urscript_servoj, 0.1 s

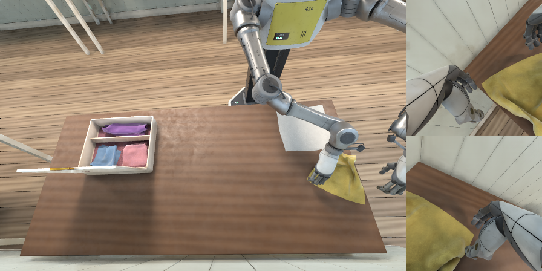R joints 75 7 -81 60 41 -83 103, 757 67 53, -1 0 -100, 87 -49 -1, 53, tips 13 16 134, 25 85 135, 7 85 135, -11 86 132. L joints 86 55 -109 80 82 -24 35, 802 298 94, -1 0 -100, -94 33 1, 53, tips 13 -16 134, 24 -86 135, 6 -86 135, -11 -86 132. Torso joints 712. Base. Camera 996 -382 999, -44 -7 -89, 2 100 -9
servoj([1.3137, 0.1255, -1.4069, 1.0462, 0.7183, -1.4573, 1.8043]) # right
rq_move(124) # right
set_thumb([0.013, 0.016, 0.134]) # right
set_index([0.025, 0.085, 0.135]) # right
set_middle([0.007, 0.085, 0.135]) # right
set_ring([-0.011, 0.086, 0.132]) # right
servoj([1.4937, 0.9614, -1.9011, 1.3880, 1.4289, -0.4110, 0.6077]) # left
rq_move(124) # left
set_thumb([0.013, -0.016, 0.134]) # left
set_index([0.024, -0.086, 0.135]) # left
set_middle([0.006, -0.086, 0.135]) # left
set_ring([-0.011, -0.086, 0.132]) # left
set_torso([0.712])
set_base([0.000, 0.000, 0.0000])

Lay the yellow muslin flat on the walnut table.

servoj([1.3100, 0.1317, -1.4095, 1.0538, 0.7151, -1.4463, 1.7929]) # right
servoj([1.4781, 0.8876, -1.8677, 1.2845, 1.5518, -0.4246, 0.4592]) # left
rq_move(123) # left
set_ring([-0.011, -0.087, 0.132]) # left
set_base([0.000, 0.000, -0.0001])
